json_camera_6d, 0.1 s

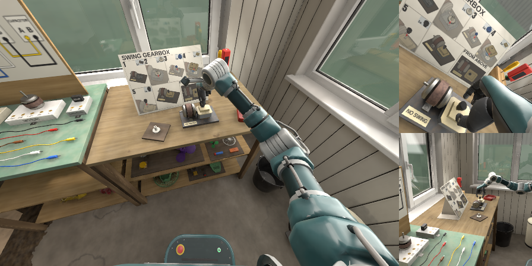R 11 -156 672, -1 63 78, -25 -75 61, 22, tips 15 21 124, 16 72 126, 7 43 74, -10 40 66, -22 39 60. Base. Camera 1270, 0 -65 -76
{"arm": {"position": [0.011, -0.156, 0.672], "rotation": [-0.968, 0.190, -0.165, -0.251, -0.755, 0.606], "gripper": 0.022, "thumb": [0.015, 0.021, 0.124], "index": [0.016, 0.072, 0.126], "middle": [0.007, 0.043, 0.074], "ring": [-0.010, 0.040, 0.066], "little": [-0.022, 0.039, 0.060]}, "base": [0.000, 0.000, 0.000]}

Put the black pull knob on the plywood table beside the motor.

{"arm": {"position": [0.011, -0.155, 0.673], "rotation": [-0.968, 0.190, -0.165, -0.251, -0.755, 0.606], "gripper": 0.017, "thumb": [0.015, 0.026, 0.124], "index": [0.015, 0.066, 0.126], "middle": [0.006, 0.043, 0.074], "ring": [-0.010, 0.040, 0.066], "little": [-0.021, 0.039, 0.060]}, "base": [0.000, 0.000, 0.000]}
